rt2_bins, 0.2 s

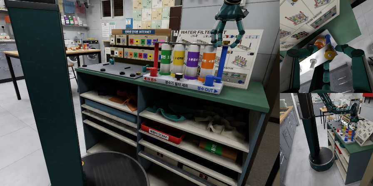R 548 -124 959, 0 0 -100, -54 -84 0, 58, tips 0 -37 152, 33 19 153, -32 19 153. Base. Camera -57 -603 983, 39 85 -35, 91 -41 2

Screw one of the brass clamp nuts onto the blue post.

0 131 123 129 128 128 128 156 128 128 128 128 128 128 128 128 128 128 128 128
